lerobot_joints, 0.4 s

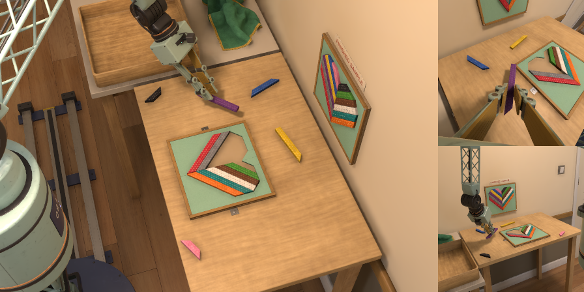R joints -46 64 108 103 -36 -13, 659 369 884, 39 -41 -82, -73 -68 0, 19. Torso joints 349. Camera 363 -850 2343, 15 56 -82, 95 -30 -3
{"j1.pos": -45.6, "j2.pos": 64.0, "j3.pos": 108.2, "j4.pos": 103.5, "j5.pos": -35.6, "j6.pos": -13.4, "grip.pos": 11, "t1.pos": 349.0}

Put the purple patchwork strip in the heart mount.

{"j1.pos": -42.9, "j2.pos": 62.2, "j3.pos": 118.8, "j4.pos": 74.0, "j5.pos": -34.4, "j6.pos": 0.6, "grip.pos": 0, "t1.pos": 348.9}
